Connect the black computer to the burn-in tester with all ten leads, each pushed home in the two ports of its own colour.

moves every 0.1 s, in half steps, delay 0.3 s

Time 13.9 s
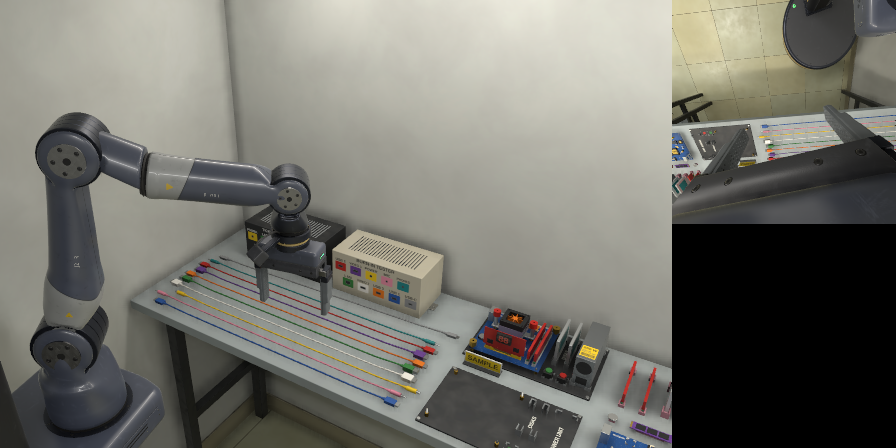C528 R479671491500600500407500536110e398591484

hold
B504499498
B514495492
B527490484
B539485477
B548481472
B553479469
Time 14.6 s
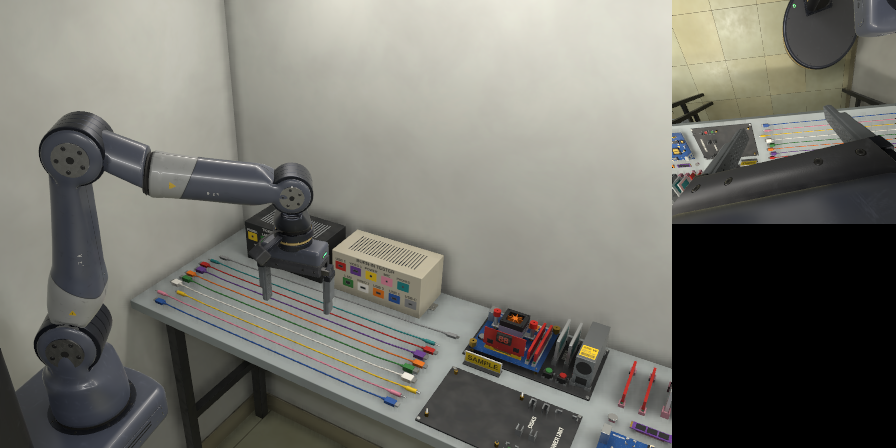C528 R482671492500600500407500538110e399591486

B554478468
B553478468
B548481471
B540485476
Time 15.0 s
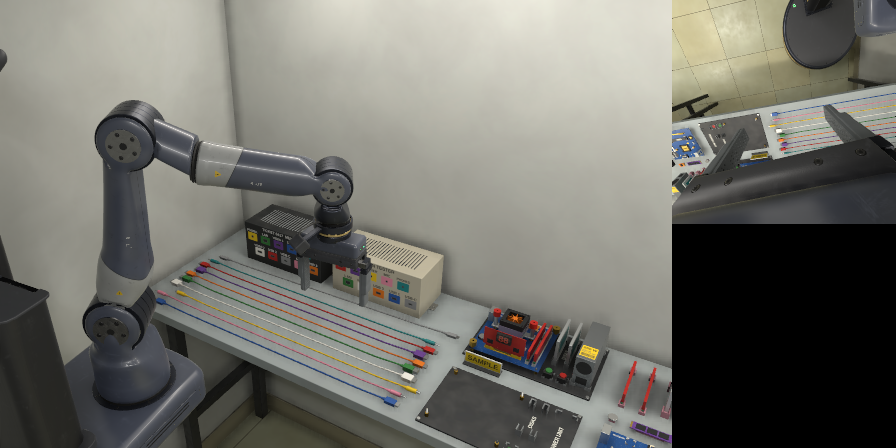C528 R502671501500600500412500547110e421591503

B529489483
B517493490
hold
hold
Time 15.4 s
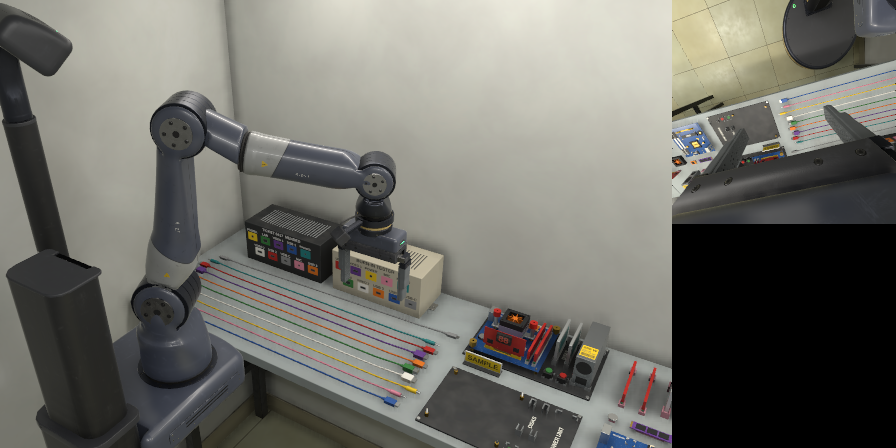C528 R517671505500600500415500553110e434591511

hold
hold
hold
R506512520504502498460
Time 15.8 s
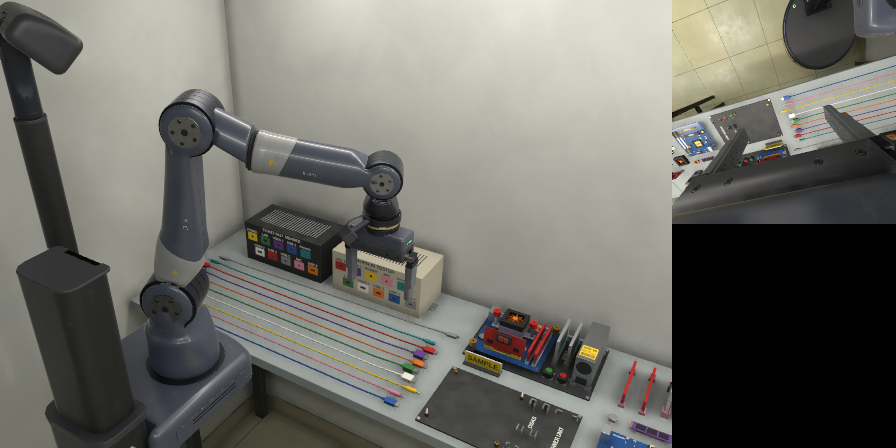C528 R519671505500600500416500554110e438591514

R511526541508504495460
R517538554509504494460
R520544561507504493460
R519546565507504493460
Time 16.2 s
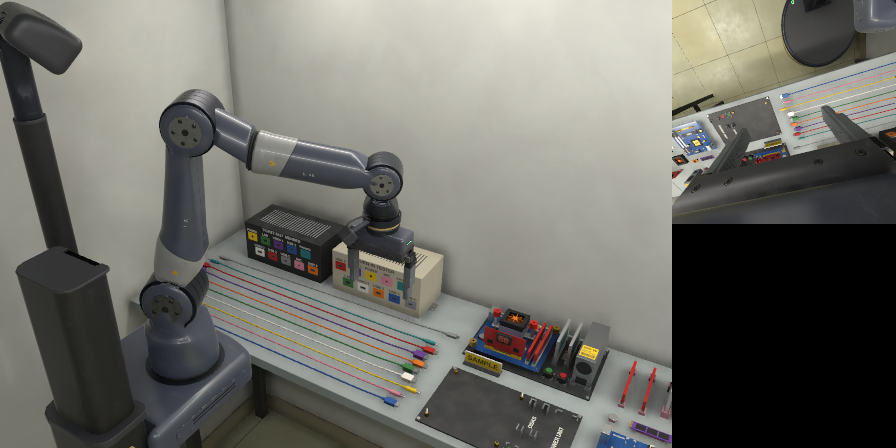C528 R520674509502600503417500555095e439591514

R519544565508504495460
R521544564509506494460
R521546564509506494465
R519544565509504494500
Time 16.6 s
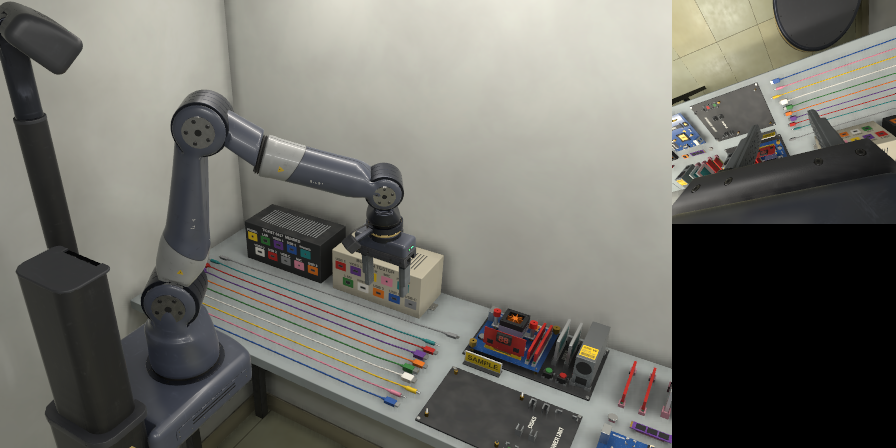C528 R524683521506600507418501557064e442592516

R519544565509504494500
R519544565509504494500
R520544561509504494500
R517538554509504494500
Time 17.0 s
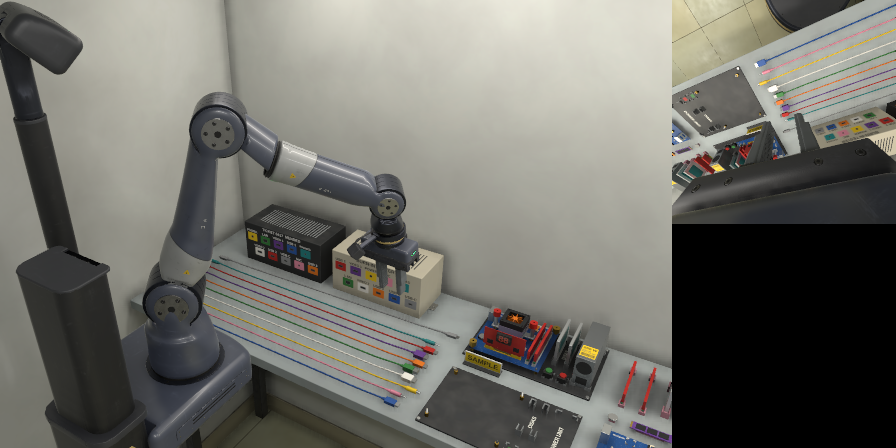C528 R528693536510599513420500560028e448594519

R514530545507504493500
R507516526
hold
hold
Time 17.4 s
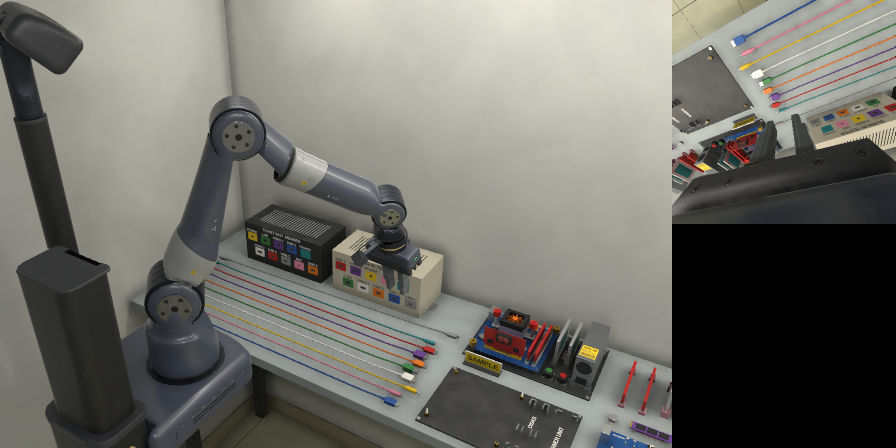C528 R533703549516597519423500563024e456597523

hold
hold
hold
hold
hold
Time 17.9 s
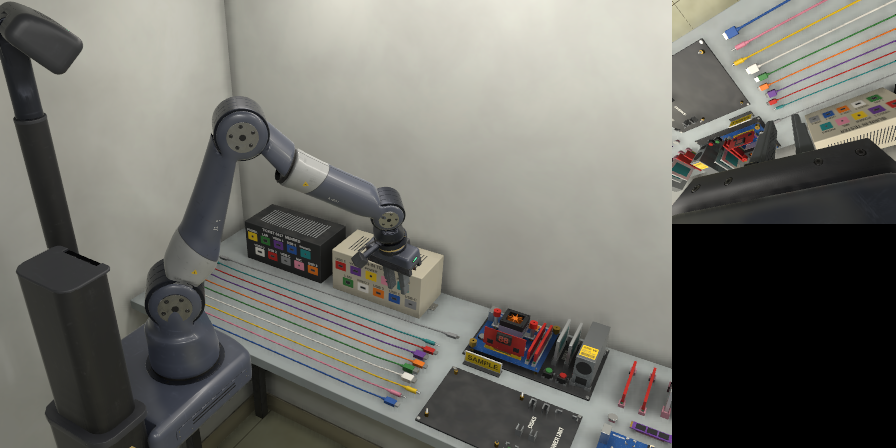C528 R533703550516597520423500563024e456597524

R501514496502516501500
R503528492502532501500
R505536492500538500500
R505534492499538497500
R504534493500536500500
R504534493500536500500
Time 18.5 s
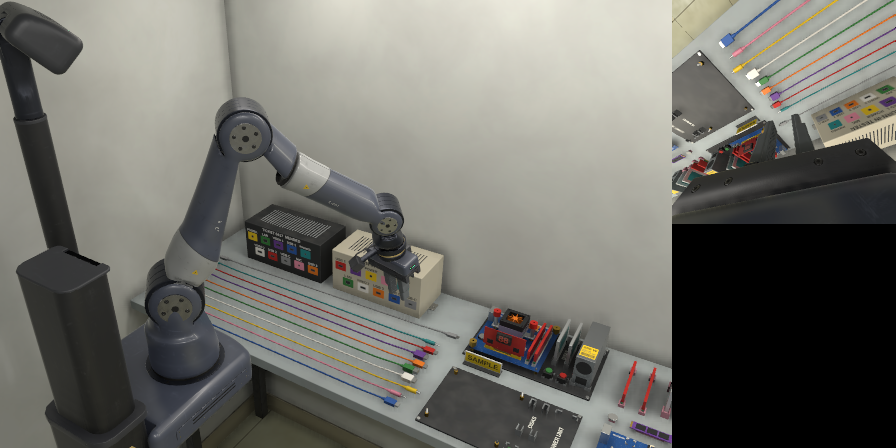C528 R534707549519597517434499575024e457598524

R505534492500536500500
R505534492500536500500
R505534492500536500500
R505536492500536500500
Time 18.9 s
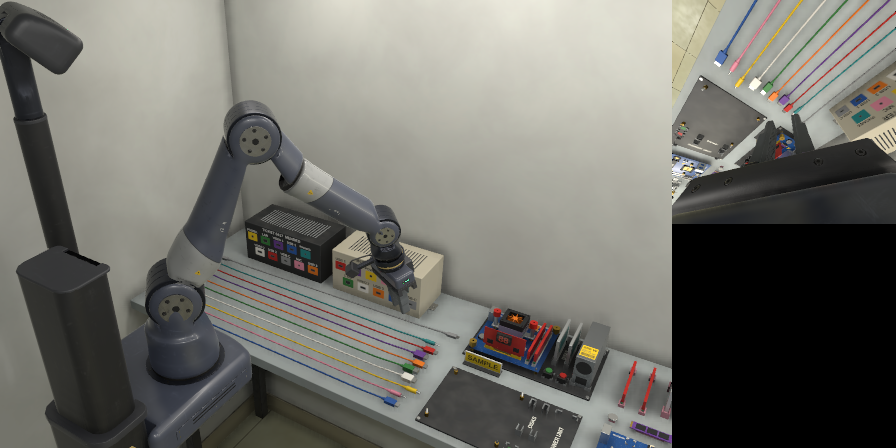C528 R535715548523597511457500590024e461600526

R505534492500538500500
R505534492500538500500
R505534492498536499500
R504534491498536499500
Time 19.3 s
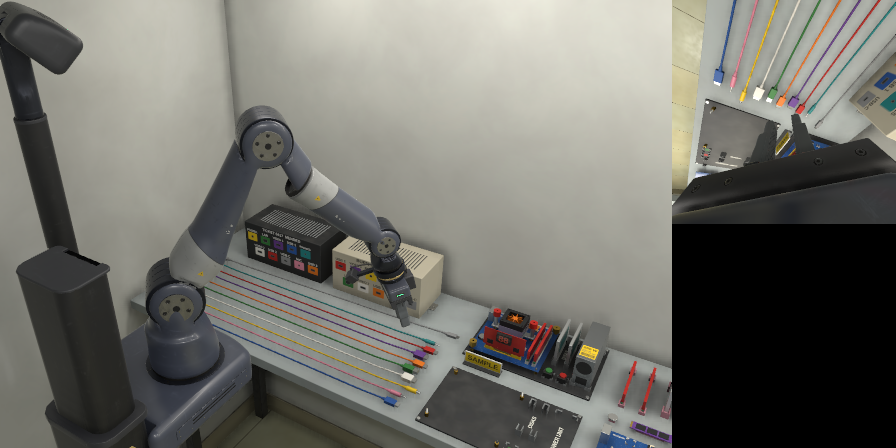C528 R536723546525597505483500599024e466603528

R504534493500538500500
R504534493501538498500
R505534492501536498500
R505534492500536500500
